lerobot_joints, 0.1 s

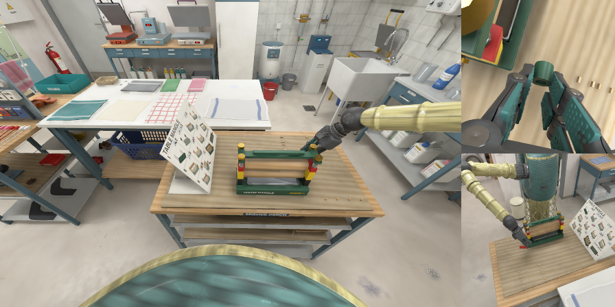R joints 129 48 33 108 -53 -40 108, 735 -247 140, 12 39 -91, 96 17 20, 22. Torso joints 664. Base. Camera 130 14 685, 69 12 -71, 18 -98 0
{"j1.pos": 128.6, "j2.pos": 47.9, "j3.pos": 33.4, "j4.pos": 108.1, "j5.pos": -52.7, "j6.pos": -40.0, "j7.pos": 107.7, "grip.pos": 19, "t1.pos": 663.9, "forward.pos": 0.0, "left.pos": 0.0, "turn_left.pos": 0.0}

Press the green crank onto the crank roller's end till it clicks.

{"j1.pos": 129.8, "j2.pos": 55.9, "j3.pos": 29.8, "j4.pos": 109.4, "j5.pos": -43.9, "j6.pos": -38.6, "j7.pos": 92.4, "grip.pos": 7, "t1.pos": 663.7, "forward.pos": 0.0, "left.pos": 0.0, "turn_left.pos": 0.0}
